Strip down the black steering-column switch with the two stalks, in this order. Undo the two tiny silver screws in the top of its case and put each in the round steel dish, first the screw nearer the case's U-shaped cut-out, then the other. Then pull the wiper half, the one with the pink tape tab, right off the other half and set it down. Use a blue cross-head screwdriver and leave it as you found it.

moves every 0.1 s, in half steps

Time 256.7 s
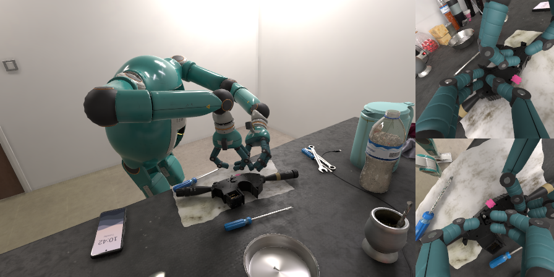C525 R514607415509599509597493476016t500483629i512516630m488516630e439539383 L532608414476550417419537546003t500511646i512491646m488490646e524570534

L500510500
L500512500
L500512500
L500510500
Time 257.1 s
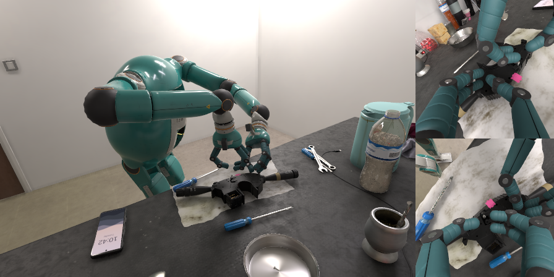C525 R514607415509599509597493476016t500483629i512516630m488516630e439539383 L532610414476550417419537546003t500511646i512491646m488490646e523572534

L500510500
L500510500
L500512500
L501510498
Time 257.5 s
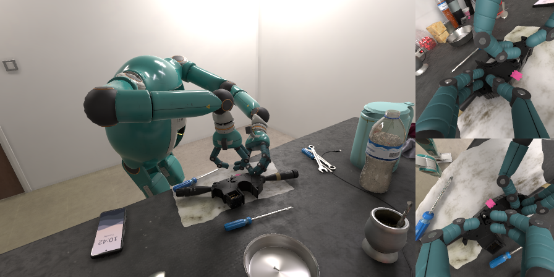C525 R514607415509599509597493476016t500483629i512516630m488516630e439539383 L532613414476550417419537546003t500511646i512491646m488490646e522573533

L501510498
L500512500
L500500500
Lm500501501
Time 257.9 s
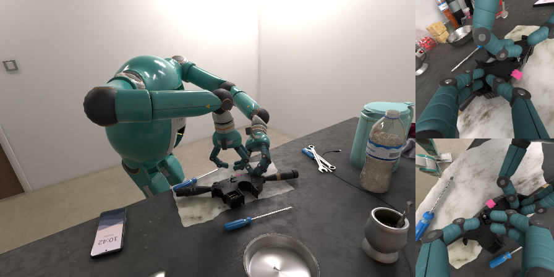C525 R514607416509599508597493476016t500483629i512516630m488516630e439539383 L532613414476549416419537545003t500511646i512491646m488490646e522573533

hold
hold
hold
hold
hold
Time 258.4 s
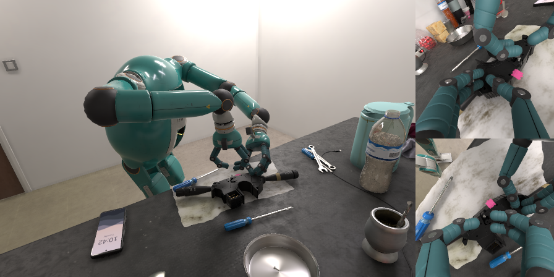C525 R514607415509599509597493476016t500483629i512516630m488516630e439539383 L532613414476550417419537546003t500511646i512491646m488491647e522573533

L497504501
L499508502
L500510500
L500512500m500501499
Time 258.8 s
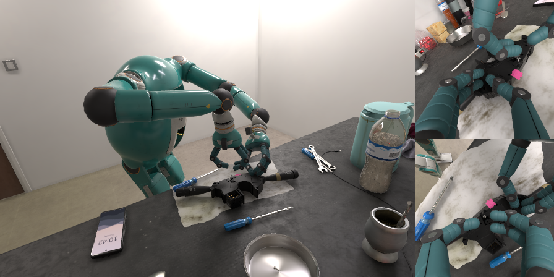C525 R514607416509599508597493476016t500483629i512516630m488516630e439539383 L532613414476549416419537545003t500511646i512491646m488490647e522573533

hold
L500512500
Lm500502500
hold
Lm500503500
L503512499
hold
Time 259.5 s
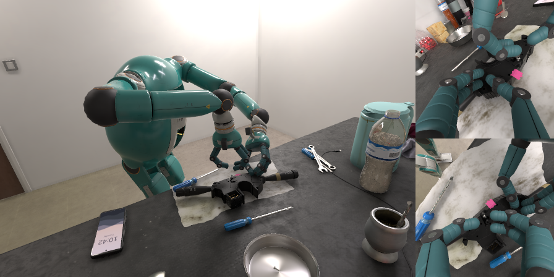C525 R514607416509599509597493476016t500483629i512516630m488516630e439539383 L532613414476549416419538545003t500511646i512491646m488490646e522574533

Lt500500499m500503500
hold
R501504498 L500514500
R501514498 Lm500503500
R502524501 Lt500500501
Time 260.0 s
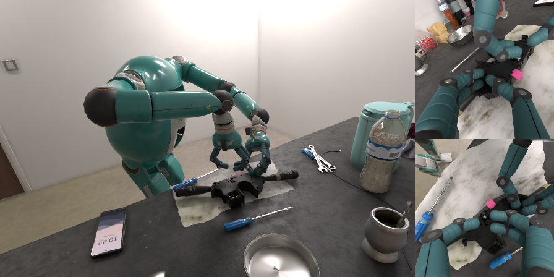C525 R513608416509599509597493476016t500483629i512516630m488516630e439539383 L532613414476549416419538545003t500510645i512491646m488490647e522574533

R502528501
R503526499
R501514498
hold
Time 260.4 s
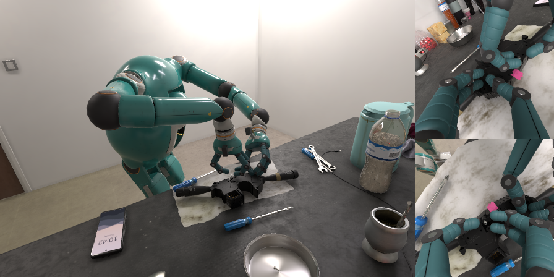C525 R514613416509599509597493476016t500483629i512516630m488516630e440541383 L532613414476549416419538545003t500511646i512491646m488490647e522574533

hold
hold
L500514500
hold
R502500497
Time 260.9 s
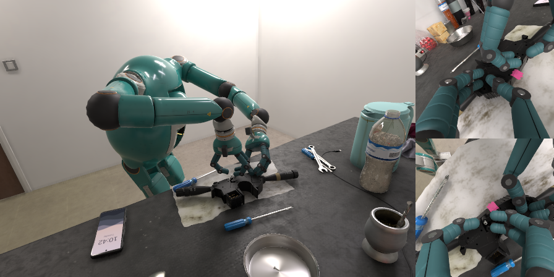C525 R514613416509599509597493476016t500483629i512516630m488516630e440541383 L532613414476549416419538545003t500511646i512491646m488490647e522574533

Lm500504499
R504502498
hold
hold
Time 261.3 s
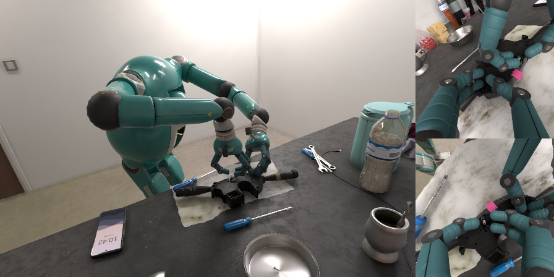C525 R514613416509599509597493476016t500483629i512516630m488516630e440541383 L532613414476549416419538545003t500511646i512491646m488491647e522574533

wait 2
R501504498
R501508498
R501508498
R500506500
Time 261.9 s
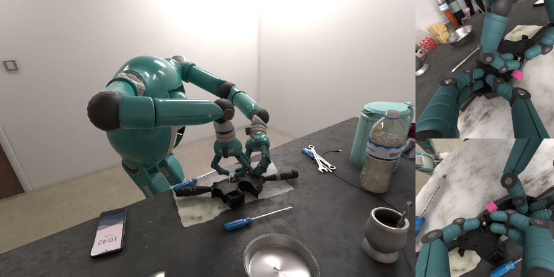C525 R514614416509599509597493476016t500483629i512516630m488516630e440542383 L532613414476549416419538545003t500511646i512491646m488491647e522574533

R500506500
R501508498
R501508498
R501506498
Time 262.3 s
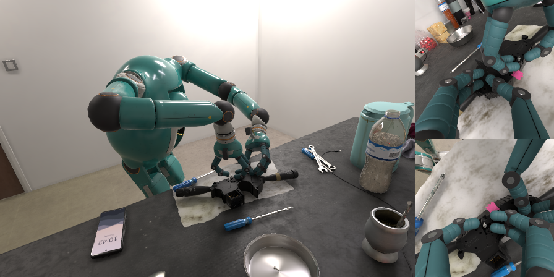C525 R514616416509599509597493476016t500483629i512516630m488516630e441542383 L532613414476549416419538545003t500511646i512491646m488491647e522574533

R500506500
R500508500m500500501
R501500498
hold
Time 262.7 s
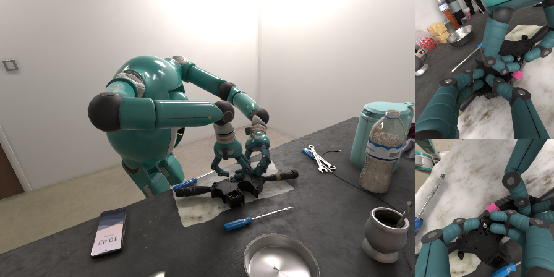C525 R514616416509599508597493476016t500483629i512516630m488516630e441543383 L532613414476549416419538545003t500511646i512491646m488490647e522574533

hold
Rm500501501
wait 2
R500500500
R500498500
R501498498m500501501
